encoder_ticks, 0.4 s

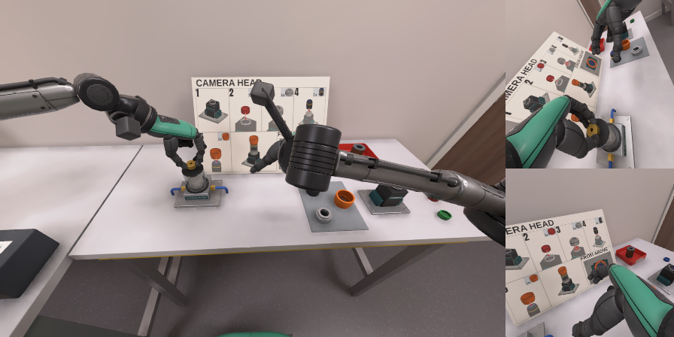R joints 78 41 -70 135 30 -102 135, 479 -51 157, 44 46 -77, 71 -70 -1, 84, tips 15 -3 124, 24 96 125, 7 96 125, -10 40 66, -21 39 59. L joints 121 61 -110 111 106 -49 -10, 502 148 128, 1 0 -100, -57 82 0, 16, tips 15 -31 124, 25 -61 125, 6 -63 125, -10 -43 56, -22 -42 51. Torso joints 223. Base. Head -2 34. Camera 153 -2 428, 73 -2 -68, -3 -100 0
2938,2518,1253,3581,2389,884,3580,84,15,-3,124,24,96,125,7,96,125,-10,40,66,-21,39,59,3420,2742,797,3307,3249,1488,1929,16,15,-31,124,25,-61,125,6,-63,125,-10,-43,56,-22,-42,51,223,0,0,2048,2031,2439

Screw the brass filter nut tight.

2938,2518,1253,3581,2390,885,3580,84,15,-3,124,24,97,125,6,97,125,-10,40,66,-21,39,59,3249,2607,977,3036,3516,1170,1251,1,17,-51,117,22,-49,121,6,-54,121,-10,-43,56,-21,-41,52,223,0,0,2048,2030,2439
